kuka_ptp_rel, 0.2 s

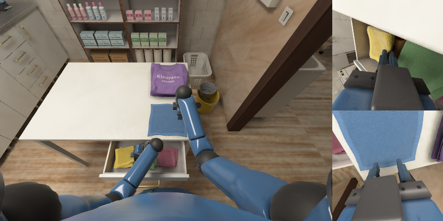R joints -16 23 89 -2 -104 -75, 576 -84 888, 14 0 -99, 99 0 14, 51. L joints -30 -2 84 -36 -103 28, 370 199 736, 0 67 -75, 0 -75 -67, 9. Torso joints 682. Base. Head 0 55. Camera 103 0 1598, 57 0 -82, 0 -100 0

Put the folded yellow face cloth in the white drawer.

L: PTP_REL {A1 -0.21, A2 0.25, A3 -0.65, A4 0.12, A5 0.20, A6 0.41}
L: GRIP(5.8)
